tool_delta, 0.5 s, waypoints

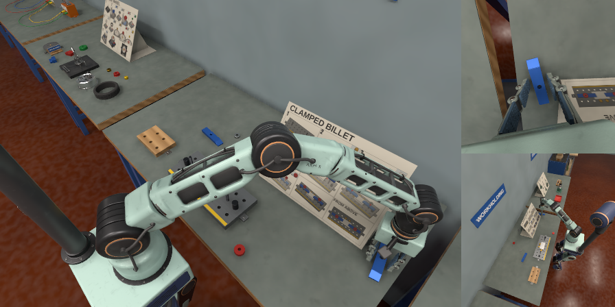R 370 838 349, 0 100 0, -83 0 56, 44. Base. Camera 869, -5 73 69, 100 7 0

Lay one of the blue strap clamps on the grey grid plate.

R500500505501500500460
